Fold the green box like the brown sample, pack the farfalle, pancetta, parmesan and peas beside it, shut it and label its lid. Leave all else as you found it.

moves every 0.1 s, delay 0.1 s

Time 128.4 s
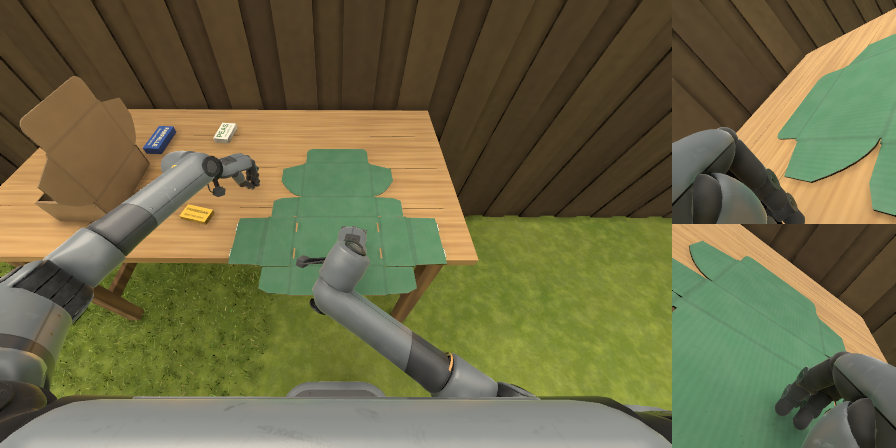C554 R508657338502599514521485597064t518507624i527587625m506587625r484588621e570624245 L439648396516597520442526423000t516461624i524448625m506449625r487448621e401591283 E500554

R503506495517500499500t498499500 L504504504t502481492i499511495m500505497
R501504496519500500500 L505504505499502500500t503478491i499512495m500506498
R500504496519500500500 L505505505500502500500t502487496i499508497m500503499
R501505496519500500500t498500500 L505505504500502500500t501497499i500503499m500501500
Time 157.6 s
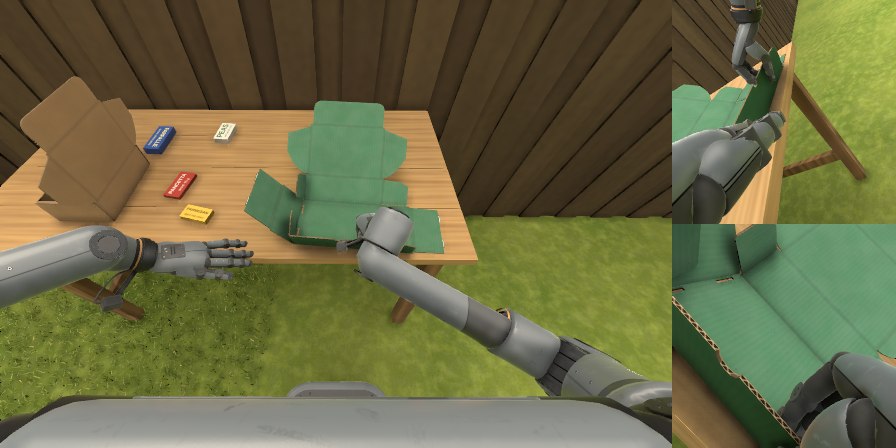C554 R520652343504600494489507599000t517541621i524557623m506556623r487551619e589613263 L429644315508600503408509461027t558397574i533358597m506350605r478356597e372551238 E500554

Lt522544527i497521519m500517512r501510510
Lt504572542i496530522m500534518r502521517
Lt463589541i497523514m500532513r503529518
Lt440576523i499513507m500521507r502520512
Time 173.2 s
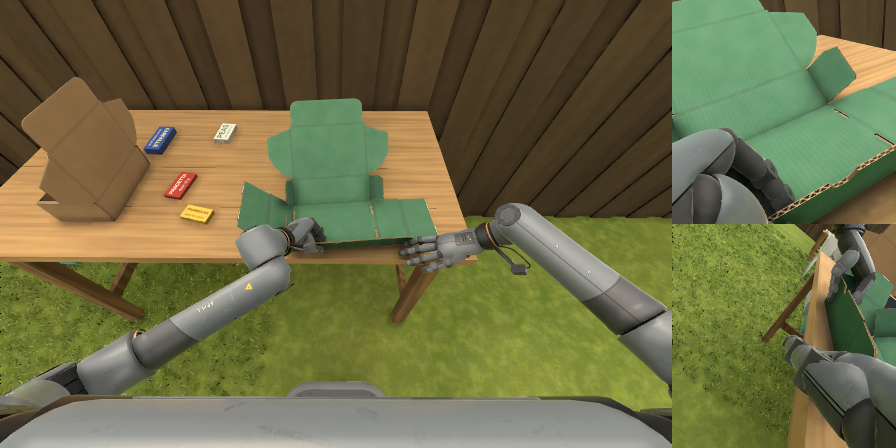C554 R570663341491600501401491507027t558603574i533640600m506653601r478643597e612595260 L490652343543590500493503400000t517459621i524445623m506443623r487444620e405612253 E500554

R485496546500488500500r500499501
R477498539500486500500r500500501
R467500527500486500500r500500501
R460502518500486500500r500502499
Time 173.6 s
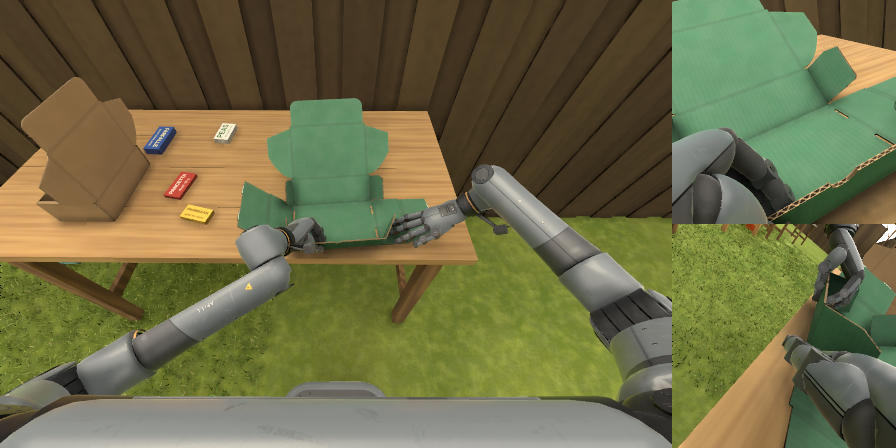C554 R562662357491600499401491490027t558603574i533640600m506652602r478643598e599595281 L490652343543591500493503400000t517459621i524445623m506443623r487444620e405612253 E500554

R461504509500487499500i500499500
R466505503501488499500i500503496m500501498
R472506497500488500500m500500499
R483506496500492500500i501506493r500500499
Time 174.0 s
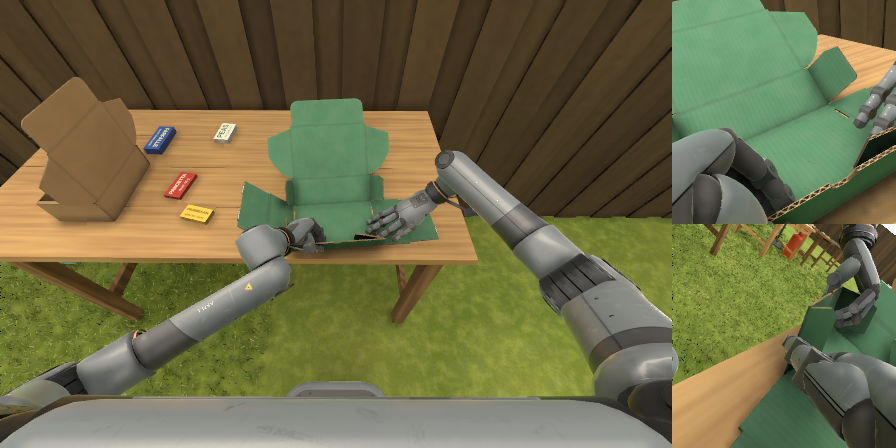C554 R545663360491600497405491469026t558603574i533638602m506653601r478645597e589595289 L490652343543590500493503400000t517459622i524445622m506443623r487443620e405612253 E500554

R506504500500502499500i501505493
R528501505500511499500i501505493r500500499 Lt505473487
R540499504501516499500i500504494e526497484
R541500499500517500500i500503494
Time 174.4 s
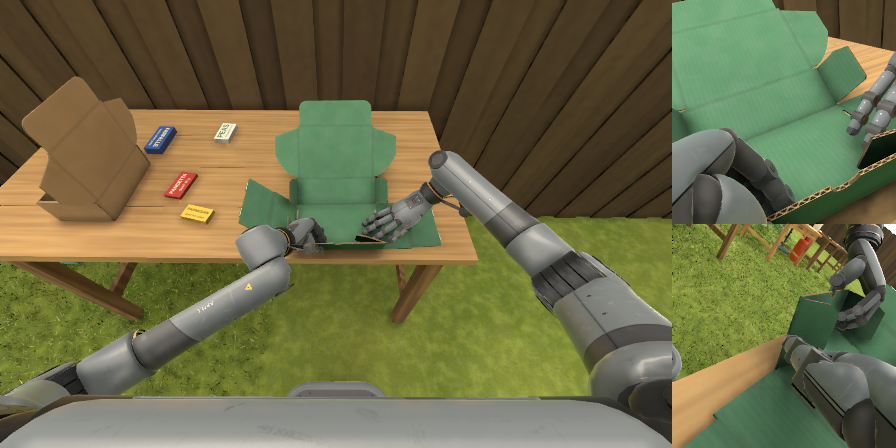C554 R554663361492600498402492481028t558603574i533642598m506653601r478644596e594595286 L490652343543590500492503400000t517460622i524446622m506443623r487443620e405611253 E500554

R540501494500517500500i500500499r500500501
R539501491500517500500
R536502486500517500500
R534502482500517500500i500500499
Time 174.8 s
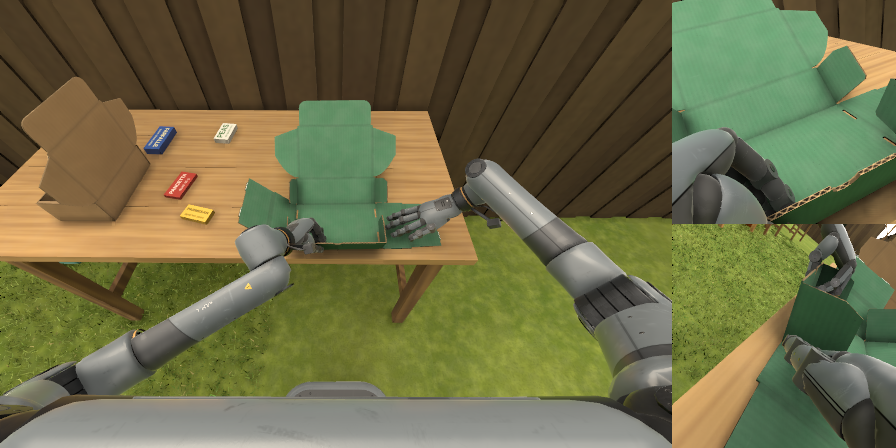C554 R568663357491600500400491503027t558603574i533640600m506653601r478645597e605595274 L490652343543590499492503400000t517460622i524446622m506443623r487443620e404611253 E500554

R531502478500517500500i500500499
R529502476500517500500
R525503475500517500500i501505494
R523503473500517500500i501505494e519489459
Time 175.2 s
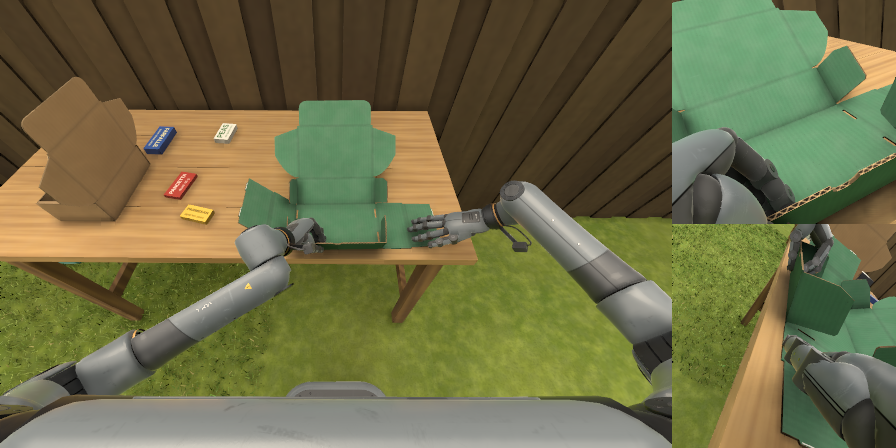C554 R582663346492600503406491532026t558603574i533638602m506653601r478644597e615593256 L490652343543590499492503400000t517460622i524446622m506443623r487443620e404611253 E500554

R521504467500516501500
R520505462500516502500
R516507457500515502500
R513507454501515502500
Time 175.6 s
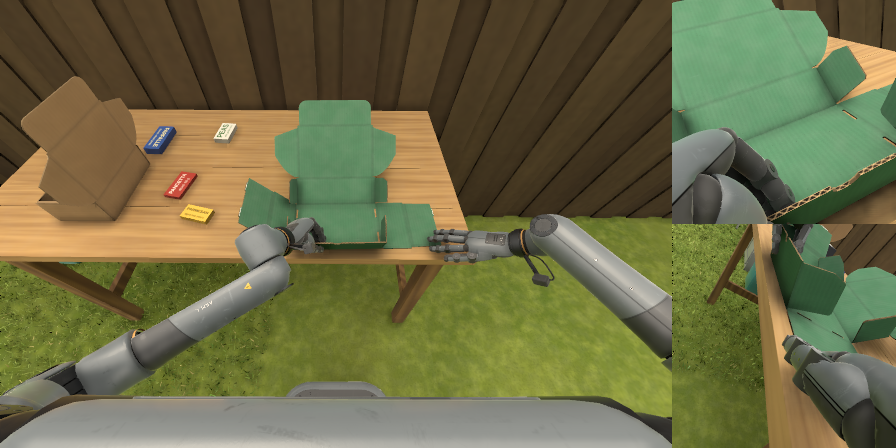C554 R591664329491599506416489553027t558603574i533640601m506653601r478644597e621586235 L490652343543590499492503400000t517460622i524446622m506443623r487443620e404611253 E500554

R511508453501515502500
R509507457501513502500
R506505475500508501500
R502503493
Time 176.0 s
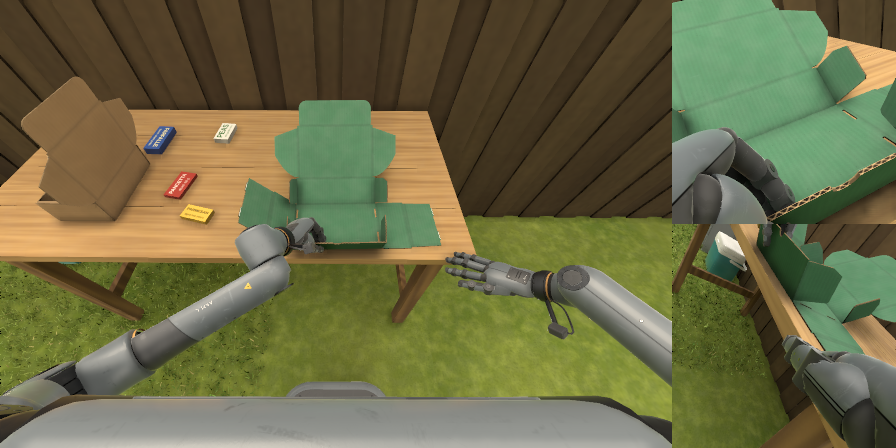C554 R594666313490599510427486567027t558603574i533640601m506653601r478644597e621580216 L490652343543590500492503400000t517459622i524446622m506443623r486443620e404611254 E500554

hold
hold
Lt503473487
R500501502500499500500 L501506502497500501500
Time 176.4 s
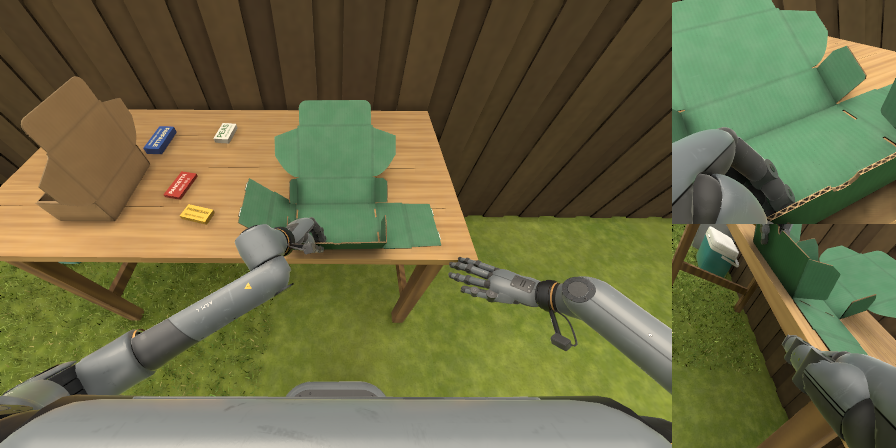C554 R594667313490599509428486568027t558603574i533640601m506653601r478644597e621580216 L490652343543590499492503400000t517459622i524446622m506443623r486443620e404611253 E500554

R501501509500498500500 L501497506491500500500
R501502516500496500500 L500486510486500500500e495486531
R502502519500495500500 L500477512484500500500
R500501520500495500500 L500475510485500500500
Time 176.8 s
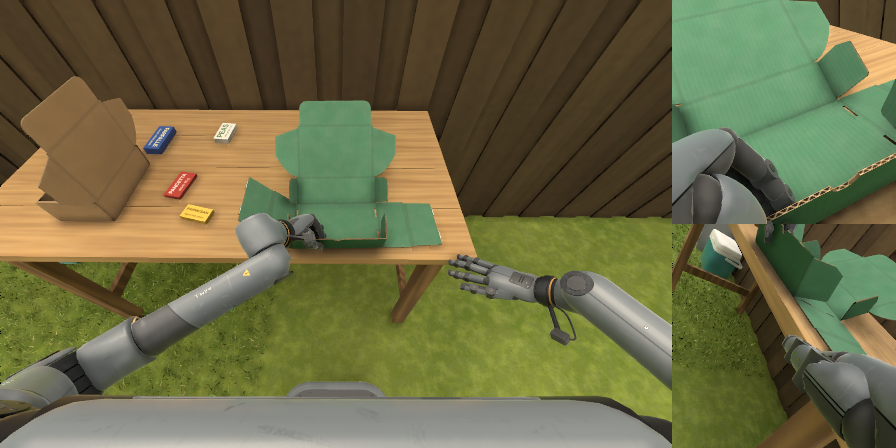C554 R595667317490599509424486564027t558603574i533640601m506653601r478644597e621583220 L490647344543589485493487401000t516459622i524445623m506443623r486442620e403607262 E500554

R491501526 L500484504491501500500
R483501533500497500500
R479501536500497500500e497513534
R481499533500497500500 L499503500501500500500
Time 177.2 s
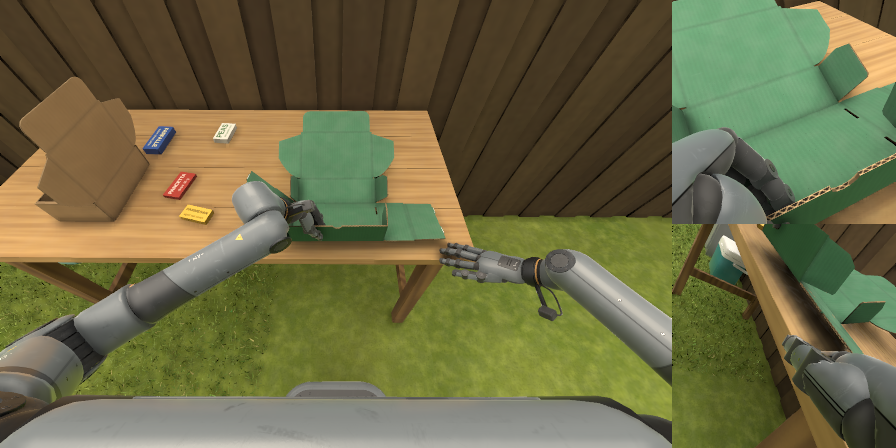C554 R590668329489599508421486560027t558603574i533640601m506653601r478644597e619589234 L490643346543588478492480402000t516459622i524445623m506442623r486442620e403605267 E500554

R488490523500497500500 L500513496506500500500
R493480513500496500500 L500522491512500500500
R496475508501496500500 L501526488514500500500
R495475510501495500500 L501525488514500501500
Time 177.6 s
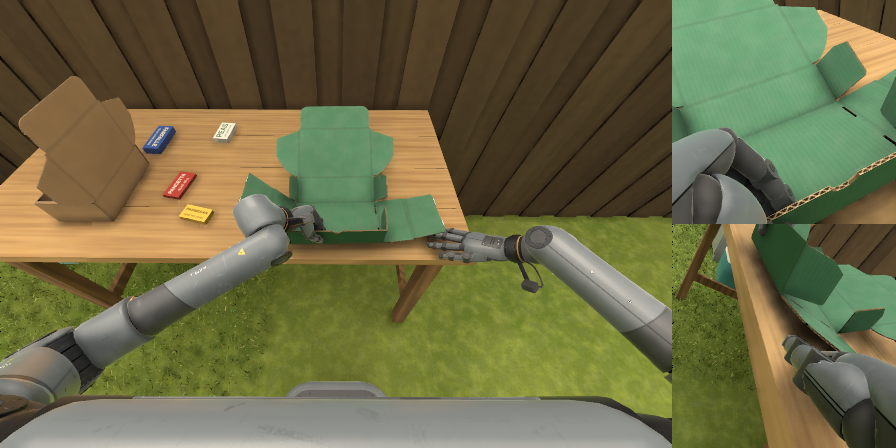C554 R585662337489599507418487556026t558603574i533640601m506652601r478644597e620588240 L490648344543590490492492401000t516459622i524445623m506442623r486442620e403609258 E500554

R491479516500490500500m500501500 L501517491511501501500
R487482523500485501500 L500509494508501500500
R484484526500483501500i500503496m500500501 L500509496506500500500
R483484527500483500500m500501499 L500509496506500500500
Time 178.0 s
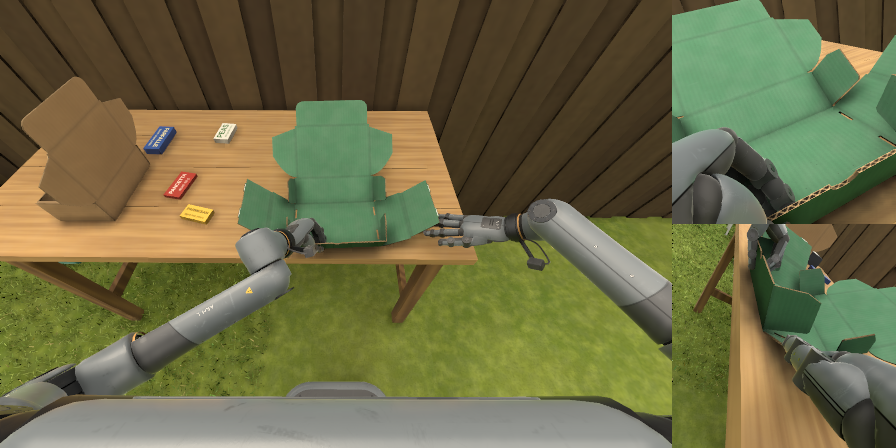C554 R580652346487599506409486538026t558603574i533639601m506652603r478644597e618589252 L490652342542590507492511401000t517459622i524445623m506442623r486443620e405612249 E500554

R479485527500483500500i500504495m500499501 L500509495506501501500
R475486529500484500500m500499501 L500509495505501501500
R472487531500484500500i500503496 L500509496505500500500
R470488529500484499500i500500499m500502498 L500509495505500500500t504475487m500508497
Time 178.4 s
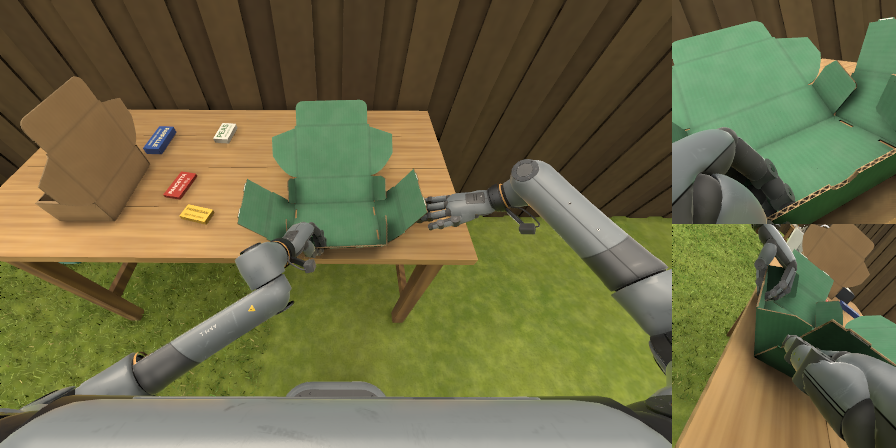C554 R571647357486599503403486518026t558603574i533641599m506649606r478644597e610590271 L490653341542589516492521402000t517459622i524444623m506442623r486443620e407615243 E500554

R469491519500488498500m500503496
R470494509500494497500i500500499
R473498503500497497500i501504495
R475500502500498497500m500505494
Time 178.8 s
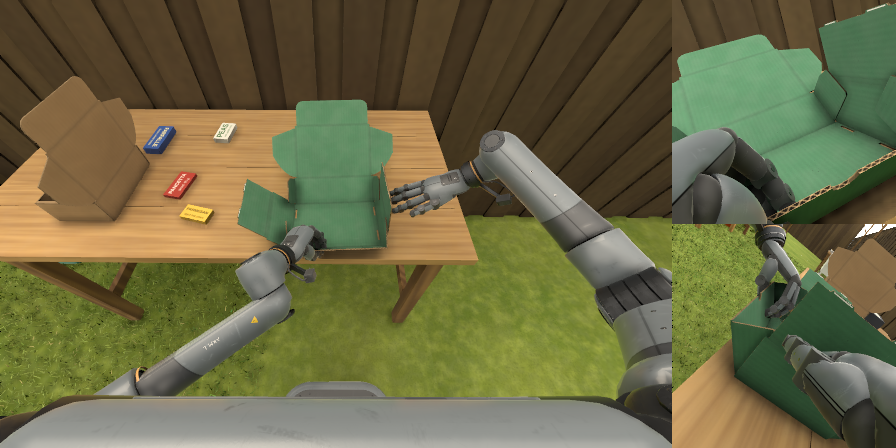C554 R557643363490599500401490502025t558603574i533638602m506650604r478644597e604590281 L490653341542588520492526404000t517459622i524444623m506442623r486443620e408615240 E500554

R477501501500500497500
R483501500m500505493
R504502500500501501500m500504495e503497498
R526503499500501504500
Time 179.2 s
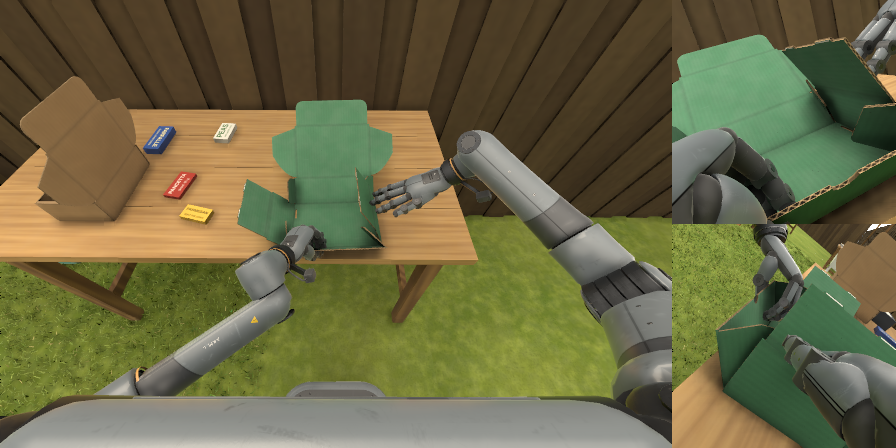C554 R551644364492600500400492502027t558603574i533640600m506654600r478644597e602590282 L490653341542588520492526404000t517459622i524444623m506442623r486443620e408615240 E500554

R538504497500503505500m500502497
R538506494500504504500m500501498
R537509490500506501500
R533509483499508500500m500498503 L500507499
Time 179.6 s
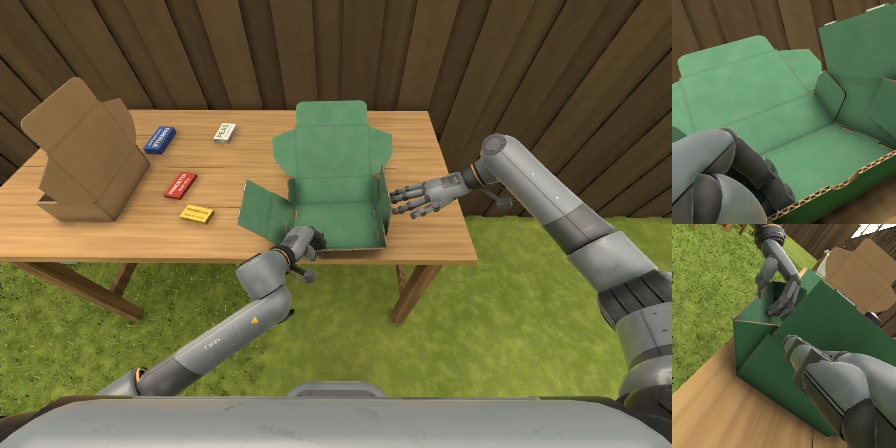C554 R568646361486599502401486508029t558603574i533640600m506657596r478644597e607590275 L490653341542588520492526404000t517459622i524444623m506442623r486443620e408615240 E500554

R523505467499509499500m500497504 L500507500493500500500
R512499453500509498500m500497505 L500506502489500500500e490492523
R507496446499509497500 L500506503487501500500e489491526
R506496446499509498500e526476443 L500506504487501500500e493492524
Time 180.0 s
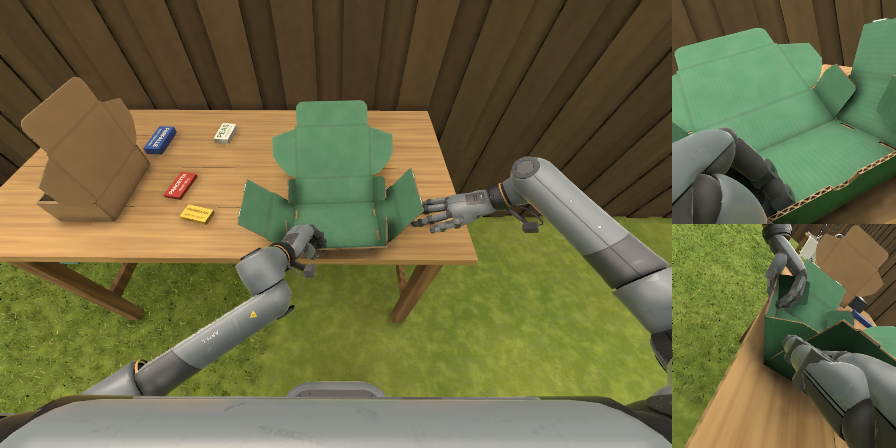C554 R575647343489599503403489522027t558603574i533640600m506654601r478644597e619587254 L490653342542590511492516402000t517459622i524445623m506442623r486443620e405613247 E500554

R506497446499509498500m500499501 L500506504487500501500e495493522
R505497451499508498500 L500506503488500501500e496493520
R502499471
R500500491499501500500
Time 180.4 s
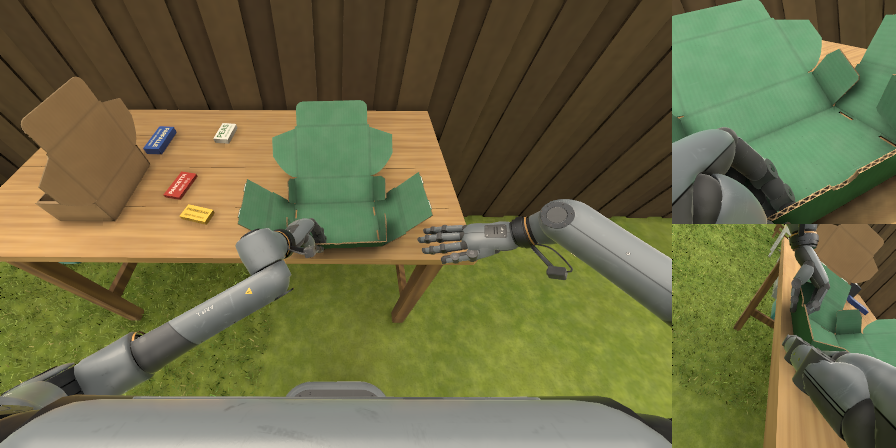C554 R577645324492600504406491532027t558603574i533640600m506653602r478644597e626575235 L490652343542591500492504400000t517459622i524445623m506442623r486443620e403610255 E500554

R500501501 L500507499497500500500
R500501502
hold
L500507499
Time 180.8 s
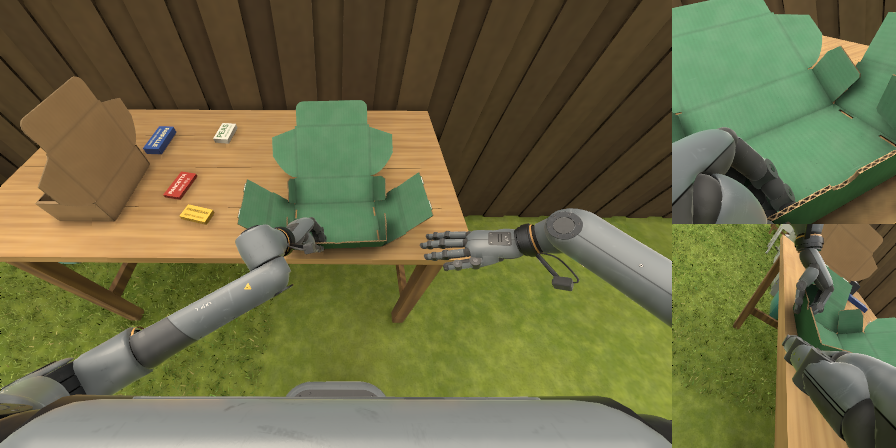C554 R577645323492600503406491532027t558603574i533640600m506653602r478644597e626575235 L490652343543591500492503400000t517459622i524445623m506442623r486443620e403610254 E500554

hold
R500500500
R500500499
hold
hold
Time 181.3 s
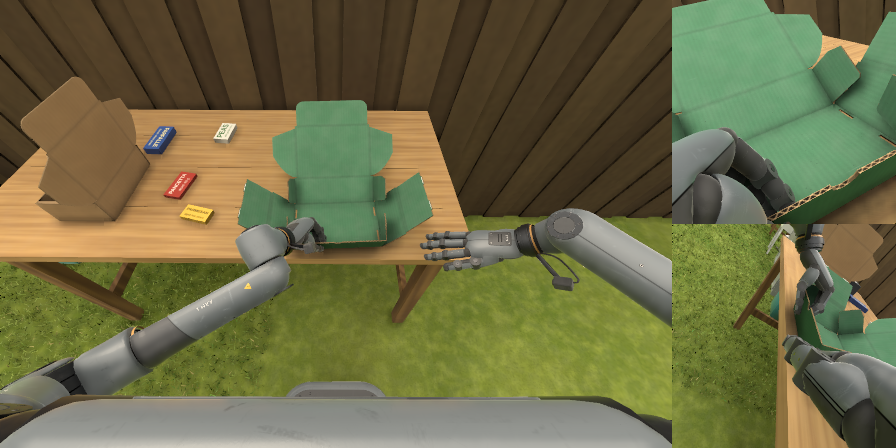C554 R577645323492600503406491532027t558603574i533640600m506653602r478644597e626575235 L490652343543591500492503400000t517459622i524445623m506442623r486443620e403610254 E500554

hold
Rt504498502i500501499
Rt520479513i499492508m500493507r500497502
Rt520450532i498483515m500478517r501489510
Rt496422544i497474519m500470518r502480515
